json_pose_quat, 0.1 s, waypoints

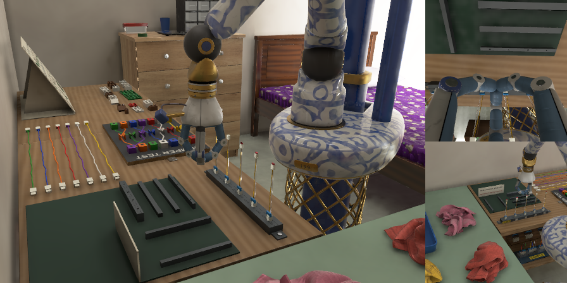R 443 -127 92, 1 0 -100, -87 -49 -1, 0, tips 0 -7 133, 7 4 133, -7 4 134. Camera 1073 298 430, -79 -50 -36, -54 84 1
{"arm": {"position": [0.443, -0.127, 0.092], "rotation": [0.001, -0.864, 0.504, -0.004], "gripper": 0.000, "thumb": [0.000, -0.007, 0.133], "index": [0.007, 0.004, 0.133], "middle": [-0.007, 0.004, 0.134]}}

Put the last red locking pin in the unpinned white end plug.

{"arm": {"position": [0.388, -0.117, 0.145], "rotation": [0.000, -0.864, 0.504, -0.001], "thumb": [0.000, -0.004, 0.131], "index": [0.003, 0.001, 0.130], "middle": [-0.002, 0.001, 0.130]}}
